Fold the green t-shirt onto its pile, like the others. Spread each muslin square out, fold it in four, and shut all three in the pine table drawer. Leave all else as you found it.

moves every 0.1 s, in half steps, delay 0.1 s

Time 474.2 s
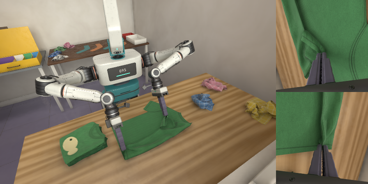C537 R471660343522583449534444424004e383586384 L533658396523582448467557575002e577581471

R495508506482500491500 L493512514481500493500
R496506504485500495500 L496510512486500493500e494504486
R496506504488500496500 L497508510489500495500
R496504503
R500500500498500499500
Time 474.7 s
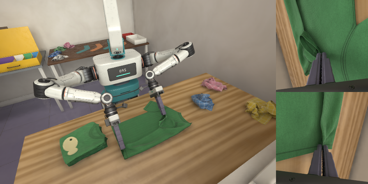C537 R469661344528571436529430435004e379590385 L531661400528571436472570565002e576583468

hold
R500500500
L500500500498500499500
hold
hold
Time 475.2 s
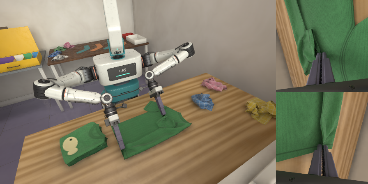C537 R469661344529571435529429435004e379590385 L531661400529571435472571565002e576583467

hold
L501500507505500503500
R497502501 L501500512509500505500
L501500512511500505500
R497502501500500500512 L501502512510500503514
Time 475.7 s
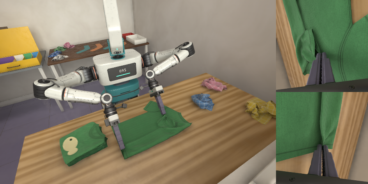C537 R469662345529571435529429435004e379590385 L531661401527574438470567568002e577582469

R498498499 L501500507505500503500
L499496502
R500498500 L500496500
hold
hold
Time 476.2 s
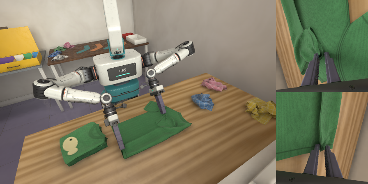C537 R469661344529571435529429435015e378590385 L531661403526576441469565570016e578582471

R499498502
R498496508504500502500e501488503 L496498507506500501500
R495494515507500504503e497482505 L495496515510500503500
R491494522509500505500 L493494519512500506503
R487492525511500505504 L489492521514500507500
R488488528515500505500 L486488524515504505500
